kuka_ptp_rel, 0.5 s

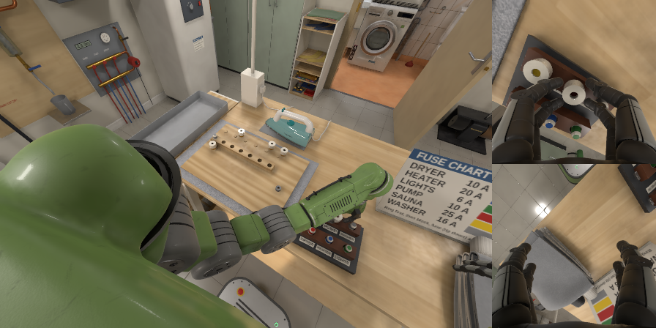R joints 29 -7 88 35 113 156 29, 468 -414 205, 0 1 -100, 58 81 1, 126, tips 18 -74 147, 18 74 147, -18 74 147, -18 -74 147. L joints -30 22 26 58 131 134 -70, 528 -59 68, 0 0 -100, 64 -77 0, 33, tips 18 24 147, 18 -25 146, -18 -25 146, -18 25 147. Torso joints 815. Base. Head 37 53. Camera 93 43 768, 48 37 -80, 60 -80 0

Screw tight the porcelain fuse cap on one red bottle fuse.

L: PTP_REL {A1 0.11, A2 2.58, A3 -6.72, A4 5.48, A5 -1.39, A6 2.06, A7 58.07}
L: GRIP(33.3)
